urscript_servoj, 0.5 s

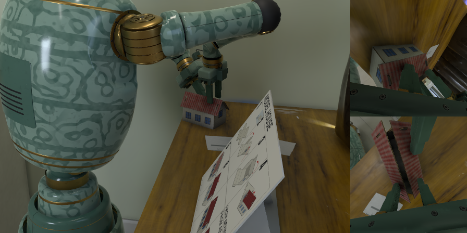R joints 114 31 -118 107 -117 74 -39, 513 -132 103, 17 2 -99, 98 9 17, 38. L joints 74 17 -73 72 122 -67 68, 543 -59 82, -11 -76 -64, 25 -65 72, 0. Torso joints 246. Base. Camera -559 -959 566, 68 64 -37, 69 -72 3
servoj([1.9941, 0.5403, -2.0562, 1.8703, -2.0351, 1.2988, -0.6798]) # right
rq_move(166) # right
servoj([1.2861, 0.3014, -1.2806, 1.2646, 2.1364, -1.1752, 1.1920]) # left
rq_move(255) # left
set_torso([0.246])
set_base([0.000, 0.000, 0.0000])

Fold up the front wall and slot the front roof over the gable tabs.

servoj([1.9646, 0.5325, -2.0659, 1.8582, -2.0611, 1.2766, -0.6603]) # right
rq_move(167) # right
servoj([1.2842, 0.2964, -1.2857, 1.2590, 2.1326, -1.1775, 1.1910]) # left
set_base([0.000, 0.000, -0.0002])
